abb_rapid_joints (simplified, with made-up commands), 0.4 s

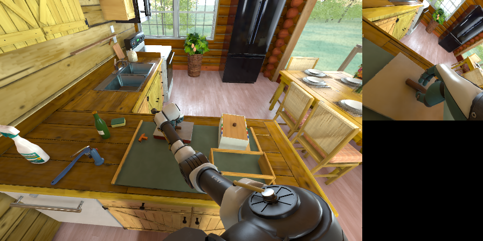R joints 41 12 57 -16 -69 43, 621 -411 906, 0 0 -100, 69 -72 0, 24, tips 15 27 124, 23 66 125, 6 66 125, -10 40 66, -21 39 60. Torso joints 406. Base. Head -36 40. Camera 66 -54 1518, 61 -45 -65, -59 -81 0
MoveAbsJ [40.6,11.7,56.5,-15.8,-68.9,42.9], v10, fine, tool0;
g_MoveTo 23.6;
Set_thumb [15.0,27.4,124.0];
Set_index [23.3,66.2,125.3];
Set_middle [5.8,65.8,124.9];
Set_ring [-9.9,40.0,65.8];
Set_little [-21.4,38.7,59.9];
Set_torso [406.1];
Set_base [0.0,0.0,0.0];
Set_head [-36.2,40.1];

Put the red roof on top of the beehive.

MoveAbsJ [40.6,11.6,56.1,-16.0,-68.3,43.1], v10, fine, tool0;
g_MoveTo 12.8;
Set_thumb [15.0,31.8,124.0];
Set_index [23.3,59.3,125.2];
Set_middle [5.8,60.4,124.8];
Set_ring [-9.9,40.0,65.7];
Set_little [-21.2,38.7,60.1];
Set_base [0.1,0.0,0.0];
Set_head [-36.1,40.1];
